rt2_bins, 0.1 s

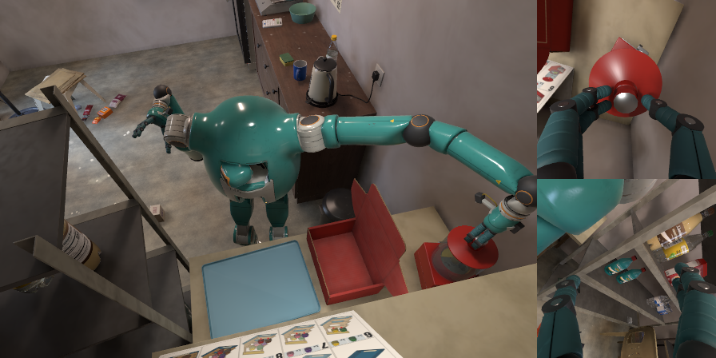R 1 -375 301, 97 5 -23, 22 -47 86, 126, tips 0 -75 146, 12 74 147, -12 74 147. L 353 713 308, 1 1 -100, -52 85 0, 41, tips 0 29 145, 12 -28 147, -12 -28 147. Base. Camera 764 181 1132, -58 -9 -81, -8 100 -6

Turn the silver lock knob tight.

0 128 128 128 128 128 128 0 128 128 128 128 128 128 128 128 128 128 129 128 128 128 128 173 128 128 128 128 128 128 128 128 128 128 128 128
